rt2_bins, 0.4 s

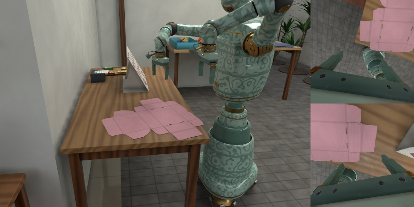R 497 -116 186, 0 0 -100, 45 -89 0, 110. L 393 328 303, 0 0 -100, 0 -100 0, 110. Base. Camera 889 1346 641, -22 -89 -40, -97 24 1

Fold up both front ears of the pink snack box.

0 128 128 128 128 128 128 0 128 128 128 128 128 128 0 156 189 109
